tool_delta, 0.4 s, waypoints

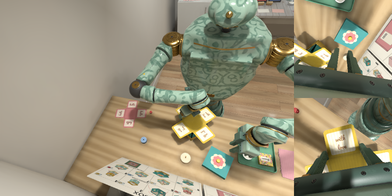R 119 759 460, -13 96 26, 88 0 47, 84. L 272 698 238, -28 95 9, -33 -1 -94, 22. Base. Camera 859, -11 78 61, 99 14 0

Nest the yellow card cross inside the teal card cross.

R500501500500500501514 L500500500 B500500500
